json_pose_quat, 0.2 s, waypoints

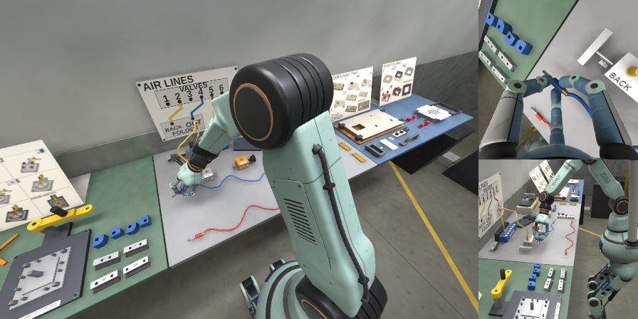R 455 245 950, 9 52 -85, 14 -85 -51, 13, tips 0 -19 147, 11 4 143, -13 3 143. Base. Head -25 48. Camera 44 177 1522, 61 -28 -74, -42 -91 0
{"arm": {"position": [0.455, 0.245, 0.950], "rotation": [0.268, -0.960, -0.054, -0.064], "gripper": 0.013, "thumb": [0.000, -0.019, 0.147], "index": [0.011, 0.004, 0.143], "middle": [-0.013, 0.003, 0.143]}, "base": [0.000, 0.000, 0.000], "head": [-0.436, 0.839]}

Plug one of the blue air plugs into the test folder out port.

{"arm": {"position": [0.454, 0.228, 0.964], "rotation": [0.206, -0.969, -0.101, -0.086], "gripper": 0.000, "thumb": [0.000, -0.019, 0.146], "index": [-0.001, 0.002, 0.137], "middle": [0.000, 0.001, 0.137]}, "head": [-0.434, 0.839]}
